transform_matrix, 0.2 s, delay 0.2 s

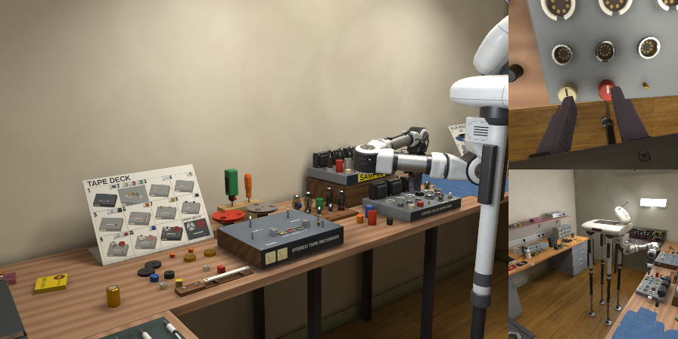R 567 -118 124, 1 -1 -100, 12 -99 1, 38. Base. Camera -560 1444 610, 81 -55 -21, -57 -82 -3
matrix: 0.993 0.121 0.006 0.567 0.121 -0.993 -0.005 -0.118 0.005 0.006 -1.000 0.124; gripper: 0.038
base: 0.000 0.000 0.000

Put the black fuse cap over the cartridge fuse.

matrix: 0.913 0.408 0.002 0.576 0.408 -0.913 -0.002 -0.019 0.001 0.002 -1.000 0.091
